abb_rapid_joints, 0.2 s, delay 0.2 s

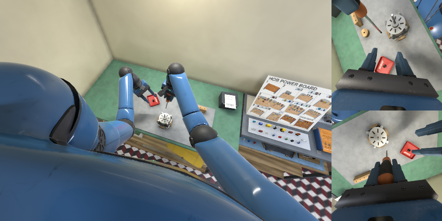R joints -42 45 57 6 -97 48, 525 214 241, -1 13 -99, 9 99 13, 30. L joints 30 20 82 34 -112 35, 509 334 181, 9 -56 -83, -81 44 -38, 50. Torso joints 803. Base. Head 25 60. Camera 90 30 912, 45 21 -87, 43 -90 0
T_ROB_R: MoveAbsJ [-41.9,44.6,57.0,5.9,-96.9,48.2], vmax, fine, tool0;
T_ROB_R: g_MoveTo 30.2;
T_ROB_L: MoveAbsJ [30.5,19.7,81.9,34.3,-111.6,35.5], vmax, fine, tool0;
T_ROB_L: g_MoveTo 49.9;
Set_torso [803.2];
Set_base [0.0,0.0,0.0];
Set_head [25.2,60.3];

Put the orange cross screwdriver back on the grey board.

T_ROB_R: MoveAbsJ [-30.6,39.6,62.0,17.7,-92.2,29.9], vmax, fine, tool0;
T_ROB_R: g_MoveTo 24.5;
T_ROB_L: MoveAbsJ [27.0,25.1,69.9,50.3,-110.4,61.3], vmax, fine, tool0;
Set_head [25.1,60.3];
